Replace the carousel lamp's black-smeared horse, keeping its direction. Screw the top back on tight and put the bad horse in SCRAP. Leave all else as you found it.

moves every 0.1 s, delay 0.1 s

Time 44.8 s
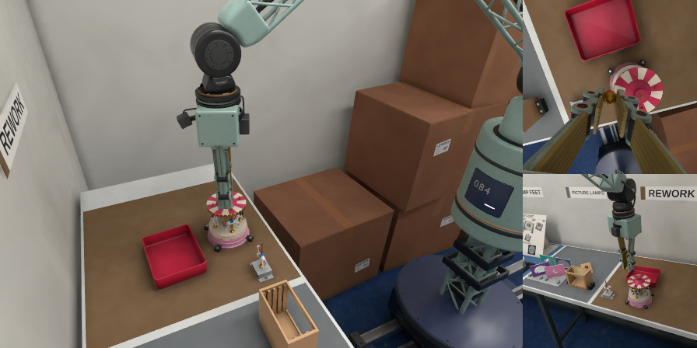C533 R478627410500600501498499600021e572477440

R503534465
R502539474499501501500
R502545482499502501500
R502548489
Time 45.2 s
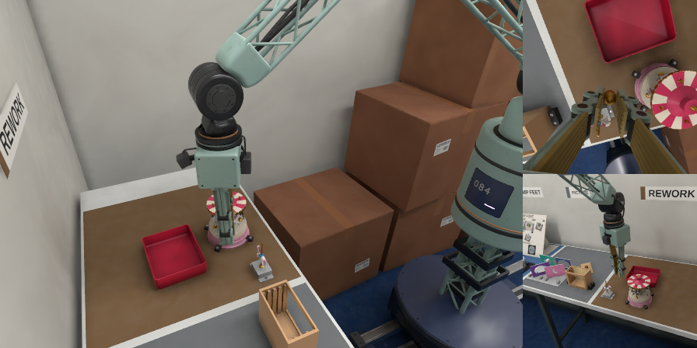C533 R479646395501600501501499600021e567490428

R501544495
R500537499
R500526500499501501500
R500516501
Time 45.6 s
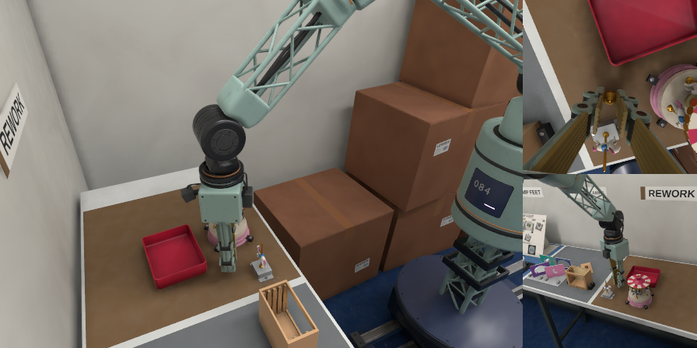C533 R479661394501600501501499600021e563498425

R500508501
hold
hold
R500500500500500500521
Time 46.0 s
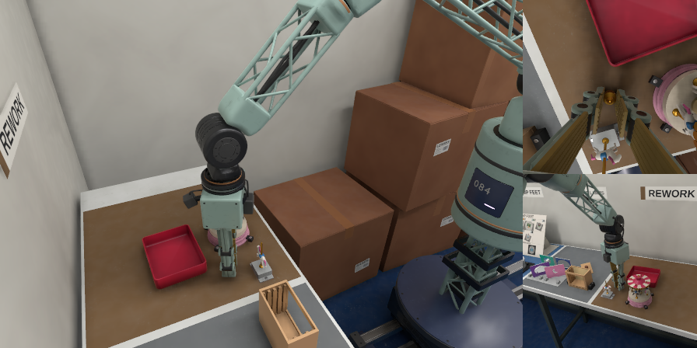C533 R479664394500600500502500600021e561501425

hold
hold
hold
hold
